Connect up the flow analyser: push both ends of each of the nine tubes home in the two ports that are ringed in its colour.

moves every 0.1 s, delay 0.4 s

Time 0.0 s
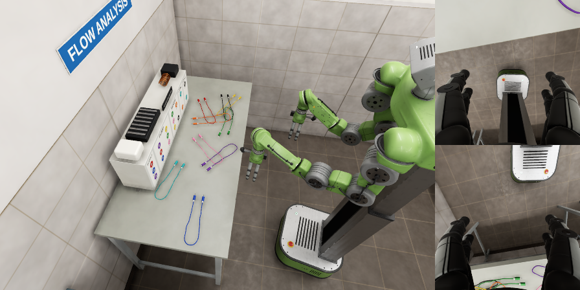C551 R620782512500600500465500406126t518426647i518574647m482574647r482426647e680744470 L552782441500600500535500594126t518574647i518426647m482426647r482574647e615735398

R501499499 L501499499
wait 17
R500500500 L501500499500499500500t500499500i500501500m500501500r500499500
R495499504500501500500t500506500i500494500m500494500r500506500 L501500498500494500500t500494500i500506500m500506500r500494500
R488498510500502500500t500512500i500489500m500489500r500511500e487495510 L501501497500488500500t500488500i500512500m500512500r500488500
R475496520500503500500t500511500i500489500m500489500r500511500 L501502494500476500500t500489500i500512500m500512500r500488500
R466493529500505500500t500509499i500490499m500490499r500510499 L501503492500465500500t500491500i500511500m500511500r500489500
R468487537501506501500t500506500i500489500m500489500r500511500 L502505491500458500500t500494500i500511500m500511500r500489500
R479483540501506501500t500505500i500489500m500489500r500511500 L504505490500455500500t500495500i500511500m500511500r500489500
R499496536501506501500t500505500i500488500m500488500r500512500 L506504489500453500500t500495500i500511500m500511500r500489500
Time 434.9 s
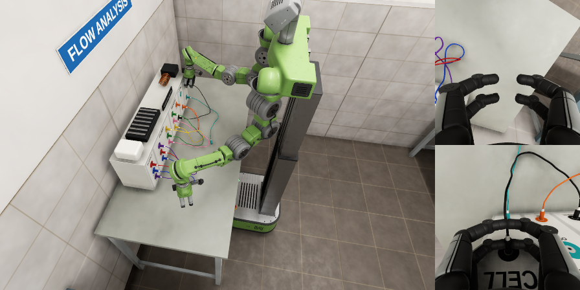C551 R452778611494600501482500402000t518494631i518504631m482511629r482490629e520729574 L464772390500600501523501403026t518521631i518479630m482479631r482521631e524728433

hold
hold
hold
Rr500536465
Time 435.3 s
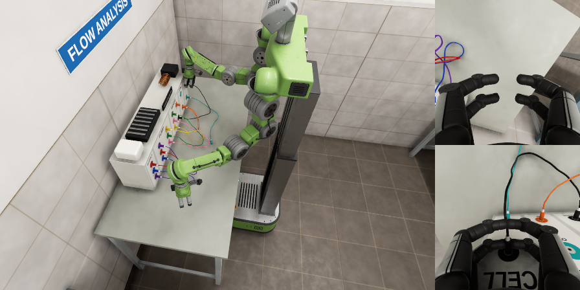C551 R452778611495600501482500402000t518494631i518504631m482511629r482490629e522728573 L463773390500600500523500403026t518521631i518479630m482479631r482521631e524728433

R502499500t500518482i500471471m500470476r500529476
Rt500501494i500494491m500490493r500509493
R503498500t500487501i500514499m500507501r500492501
R508495499t500485502i500519500m500510501r500489501
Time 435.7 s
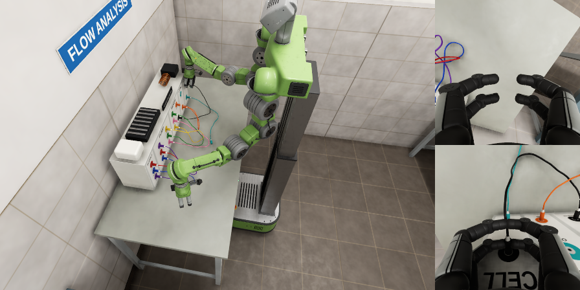C551 R452778611495600501482500402000t518494631i518504631m482511629r482490629e522728573 L463773390500600500523500403026t518521631i518479630m482479631r482521631e524728433

R515490498t500485502i500519501m500511501r500488501
R529486495t500494500i500509501r500493501
R541485489500498499500t500500499i500502500m500502500r500498500
R546489478499489497500m500499500r500501500
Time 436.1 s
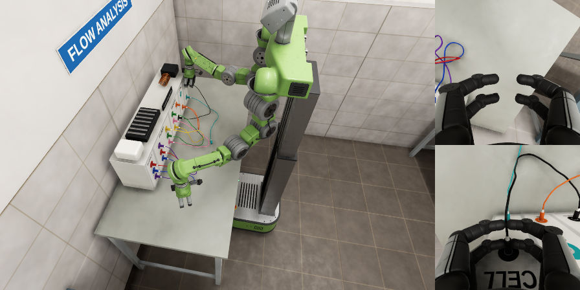C551 R453777611495600501482500402014t518484631i518513629m482516630r482484630e522728573 L463773390500600500523500403026t518521631i518479630m482479631r482521631e524728433

R542494466499479494500
R527499454500473495500
R510500448500472497500
R494501445499472498500
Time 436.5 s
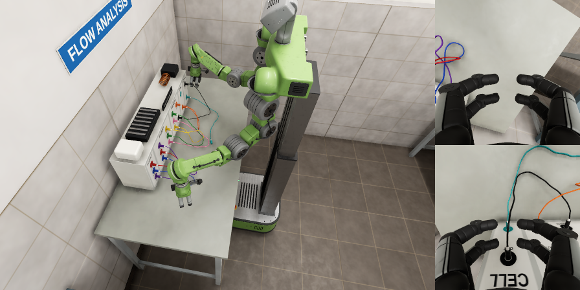C551 R467771607495600501488500401028t518478631i518522630m482522631r482478631e534730567 L463773390500600500523500403026t518521631i518479630m482479631r482521631e524728433

R485501445499472499500
R483501445499473499500
R486500445499473500500
R491499444499472500500
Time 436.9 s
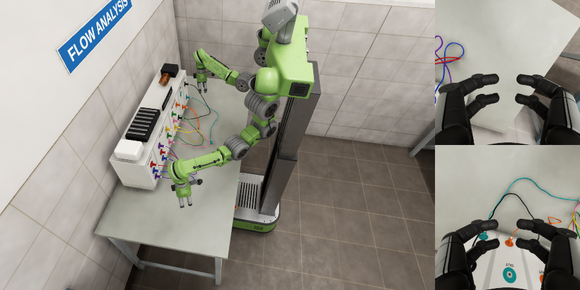C551 R473771586500600501526501403027t518479631i518522630m482521631r482479631e542729558 L463773390500600501523501403026t518521631i518479630m482479631r482521631e524728433

R497500443499472500500
R507502444499473500500
R516504448499473501500
R527509454499473501500
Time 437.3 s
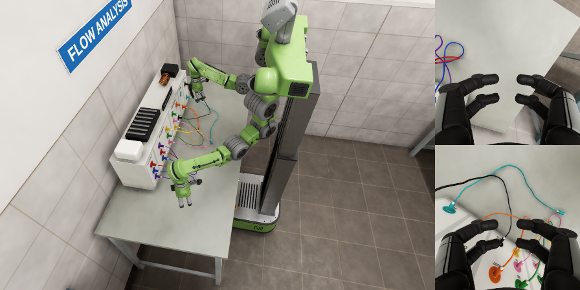C551 R467771563500600501561500421027t518479631i518522630m482521631r482479631e541728552 L463773390500600500523500403026t518521631i518479630m482479631r482521631e524728433

R535515459499473500500e532505495
R539522466499473499500
R538529470499473500500
R531538473499473500500
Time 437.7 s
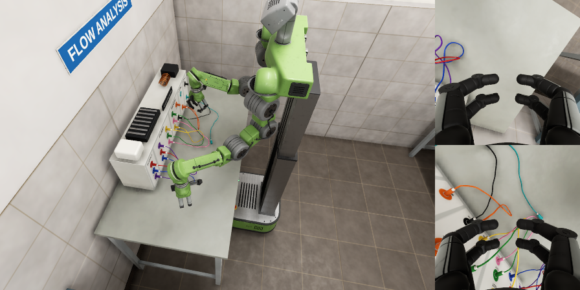C551 R472773541500600501587501450027t518479631i518522630m482521631r482479631e547730547 L463773389500600501523501403026t518521631i518479630m482479631r482521631e524728433

R523543473499474500500
R514544473499476499500
R509542474499478500500
R505531480499486500500
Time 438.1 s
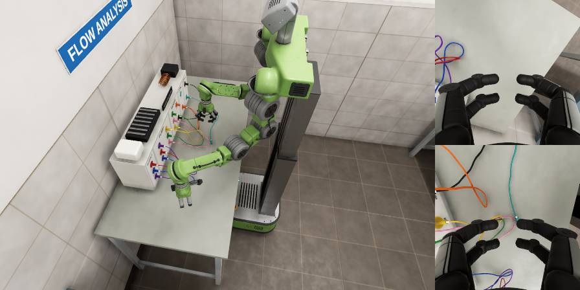C551 R487785527500600501599500488027t518479631i518522630m482521631r482479631e561734547 L463773390500600501523501403026t518521631i518479630m482479631r482521631e524728433

R504520487
R502508494
hold
hold
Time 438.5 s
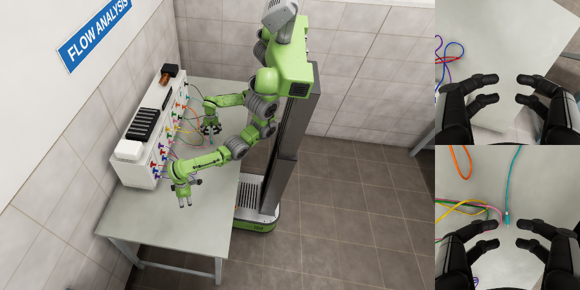C551 R491802517501600501598499518027t518479631i518522630m482521631r482479631e562740547 L463773390500600501523500403026t518521631i518479630m482479631r482521631e524728433

hold
hold
hold
R500507506
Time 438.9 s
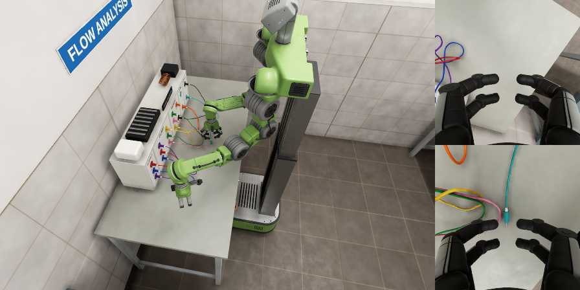C551 R492804515501600500598499518027t518479631i518522630m482521631r482479631e562741547 L463773390500600501523501403026t518521631i518479630m482479631r482521631e524728433

R500515512
R500528517500501500500
R499535518
R500533514
R500524507
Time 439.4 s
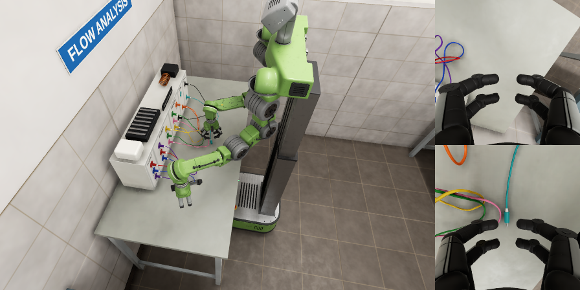C551 R491806516501600500598499518027t518479631i518522630m482521631r482479631e562742547 L463773389500600501523501403026t518521631i518479630m482479631r482521631e524728433

R501513503
hold
hold
hold
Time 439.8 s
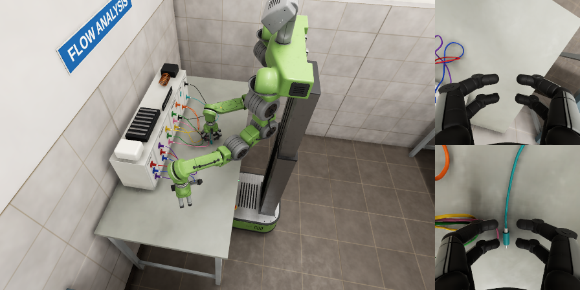C551 R491819522501600500599499517027t518479631i518522630m482521631r482479631e562745547 L463773390500600501523500403026t518521631i518479630m482479631r482521631e524728433

Rt500502500i500498501m500497500r500502501
Rt500504500i500496501m500495500r500505501
Ri500495500m500495500r500505500
Rt500504500i500495500m500495500r500505500
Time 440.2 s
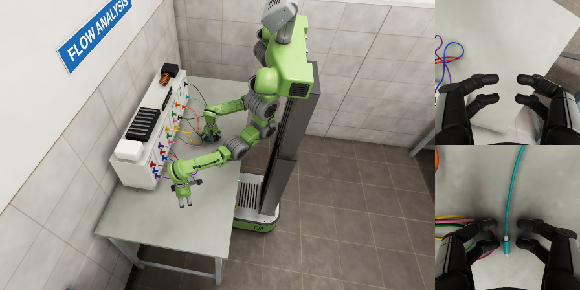C551 R491821523500600500599500517027t518479631i518522630m482521631r482479630e563746547 L463773389500600501523501403026t518521631i518479630m482479631r482521631e524728433

Rt500503500i500495500m500495500r500505500
Rt500503500i500495500m500495500r500505500
Rt500504500i500495500m500495500r500505500
Rt500504500i500495500m500495500r500505500
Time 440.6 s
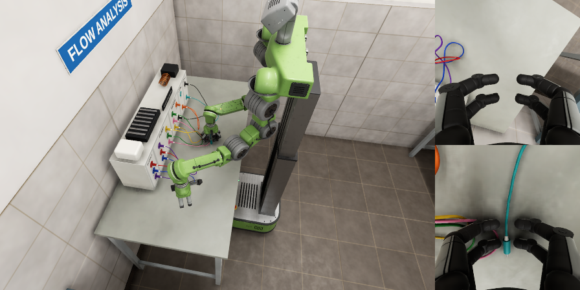C551 R490821523500600500599500517019t518482631i518517631m482516631r482482631e563746547 L463773390500600501523501403026t518521631i518479630m482479631r482521631e524728433

Rt500505500i500495500m500499500r500503500
Rt500505499i500495500r500501499
Rt500505499i500495500
Rt500505499i500495500
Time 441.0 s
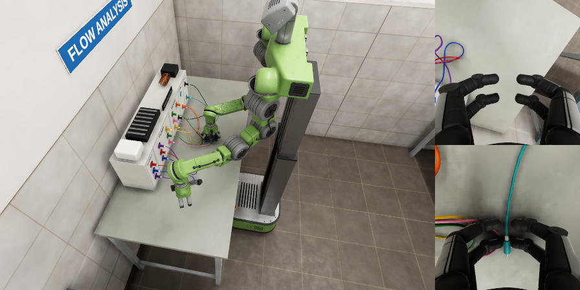C551 R490821523500600500599500517010t518485632i518511631m482511631r482485631e563746547 L463773390500600501523501403026t518521631i518479630m482479631r482521631e524728433

Rt500504500i500495500r500501500
Rt500505499i500494499
Rt500505499
Rt500507495i500489493m500490495r500509496
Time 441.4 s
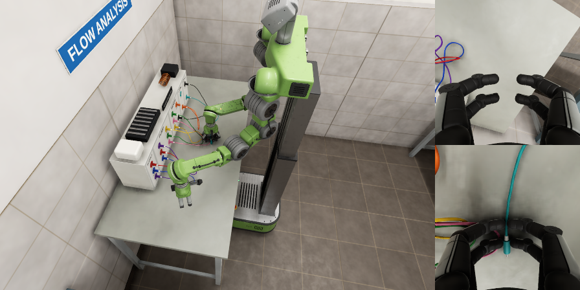C551 R491821523500600500599500517000t518490631i518506631m482511631r482485631e563746547 L463773390500600501523501403026t518521631i518479630m482479631r482521631e524728433

Rt500517485i500474477m500475481r500525483
Rt500526475i500464460m500465466r500536468
Rt500528472i500463455m500464462r500537463
Ri500462456r500537464
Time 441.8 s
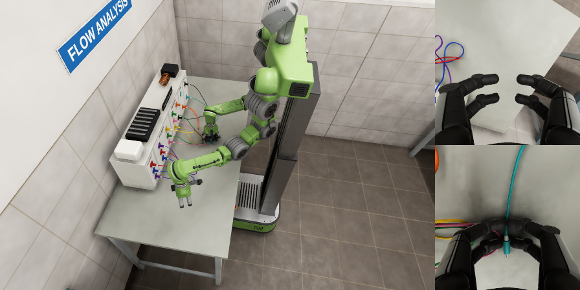C551 R491821523500600500599500517000t518492632i518506633m482510631r482485630e563746547 L463773390500600501523501403026t518521631i518479630m482479631r482521631e524728433

Rm500464463r500537465
hold
hold
R501492501
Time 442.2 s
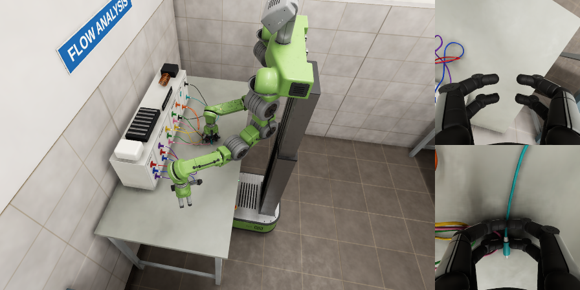C551 R491821523501600500599499517000t518493631i518505631m482509629r482487629e563746547 L463773390500600501523501403026t518521631i518479630m482479631r482521631e524728433

R502482502500501500500
R502467504500506501500
R503454507500513500500
R503446512499522500500e505482502
R501443516499530500500
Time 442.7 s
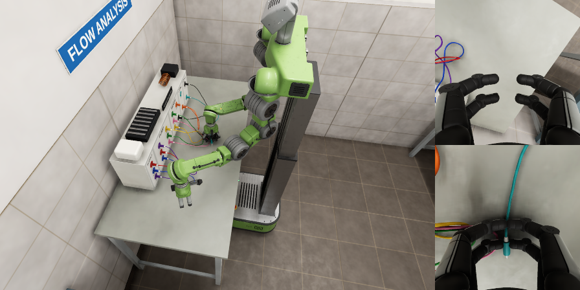C551 R491818523500600500599500517000t518493631i518506631m482509630r482487629e563745547 L463773390500600501523501403026t518521631i518479630m482479631r482521631e524728433

R493445518499534500500
R483449519499534499500
R473457522500534499500
R466463525500534500500
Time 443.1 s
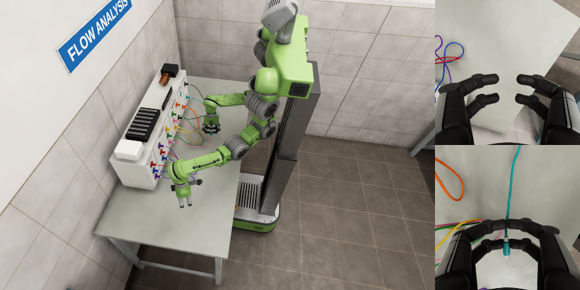C551 R492797527499600499599501488000t518493631i518506631m482509630r482487629e566739548 L463773390500600501523501403026t518521631i518479630m482479631r482521631e524728433

R463471529500533500500
R463477533500533500500
R468483539500533501500
R475486545500533502500
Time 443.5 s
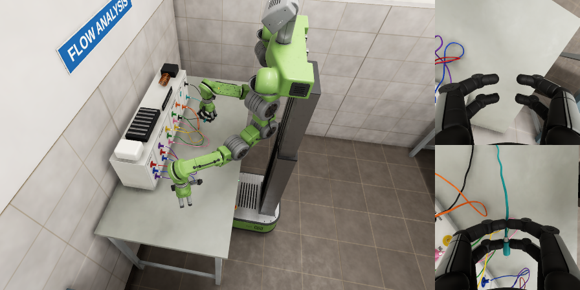C551 R481779536499600498582500443000t518493631i518506631m482509630r482487629e557733547 L463773390500600501523501403026t518521631i518479630m482479631r482521631e524728433

R486490551500533503500
R496494554500533504500
R505500554500533502500
R506506552500532499500
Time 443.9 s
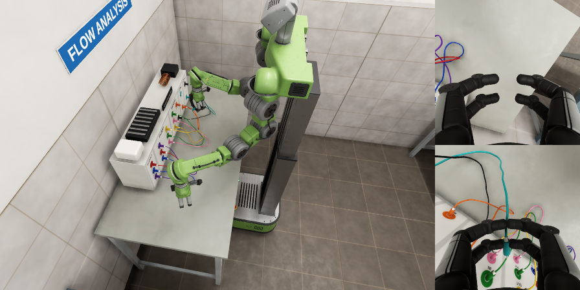C551 R467771551497600498547500412000t518493631i518505631m482509630r482487629e543731549 L463773389500600501523501403026t518521631i518479630m482479631r482521631e524728433

R493515543500526499500
R479520532501518500500
R475518519501509500500
R481511509
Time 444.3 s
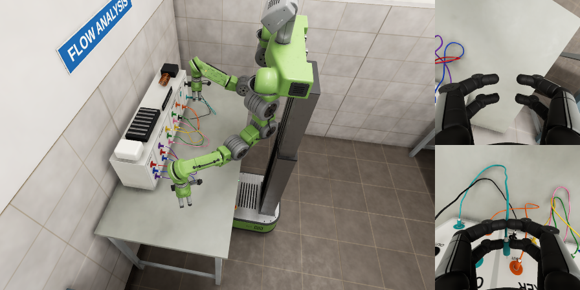C551 R467771573495600499501499400000t518493631i518505631m482509630r482487629e541733555 L463773390500600501523501403026t518521631i518479630m482479631r482521631e524728433

R491505502501500501500
hold
R502499499
hold
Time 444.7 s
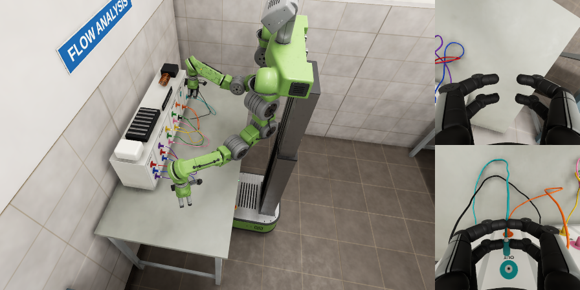C551 R458778583496600500484500401000t518493631i518505631m482509630r482487629e532735559 L463773390500600500523500403026t518521631i518479630m482479631r482521631e524728433

hold
hold
hold
hold
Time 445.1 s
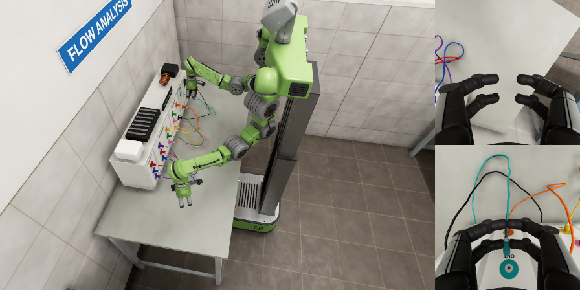C551 R458778583495600501484500401000t518493631i518505631m482509630r482487629e532735559 L463773390500600501523501403026t518521631i518479630m482479631r482521631e524728433

hold
hold
R495498500500500499500
R489497500
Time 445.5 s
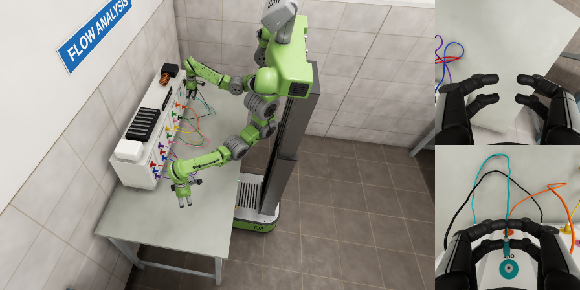C551 R457779583495600501484500401000t518493631i518505631m482509630r482487629e532735559 L463773390500600501523500403026t518521631i518479630m482479631r482521631e524728433

R486497501499500499500
R489499501
R492499501500500500500e492493502
R495499501
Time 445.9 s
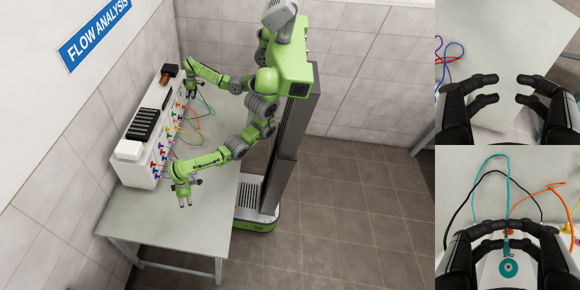C551 R455778582496600501484501401000t518493631i518505631m482509630r482487629e529734559 L463773390500600501523501403026t518521631i518479630m482479631r482521631e524728433

R497498501500500501500
R496499501
R494498502500500502500r500537465
R491498502
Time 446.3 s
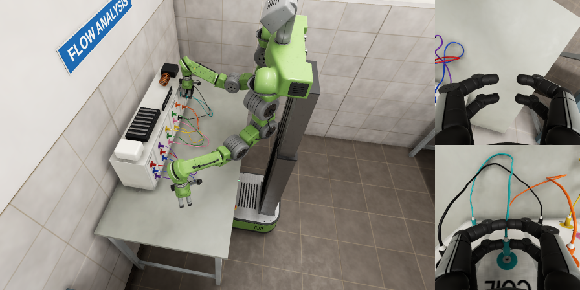C551 R451778583497600501484500401000t518493631i518505631m482509630r482487629e525731560 L463773390500600500523500403026t518521631i518479630m482479631r482521631e524728433

R488497503501500502500
R486496503
R485496503
R486496503
